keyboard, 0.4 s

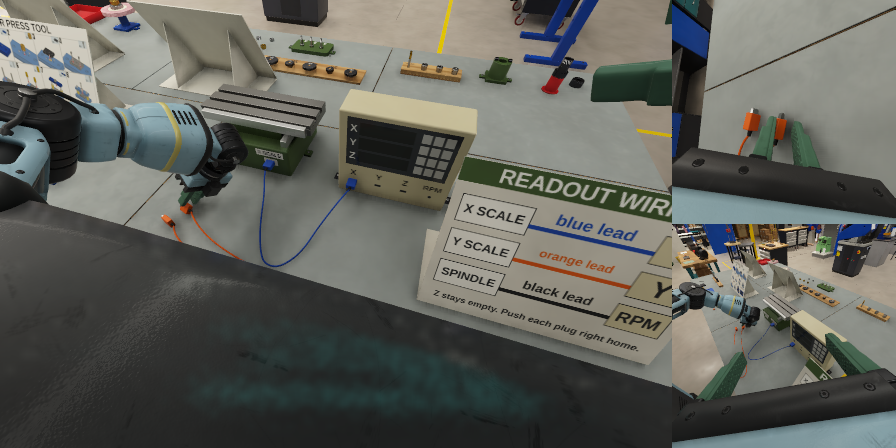R 223 82 219, -55 44 71, 73 -16 66, 110. L -376 546 481, -67 73 -11, 49 55 68, 22. Base. Head 18 54. Camera 575, 0 80 59, 100 0 0

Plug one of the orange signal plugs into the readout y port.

L> d6 f1 w8 i14 l10 z11
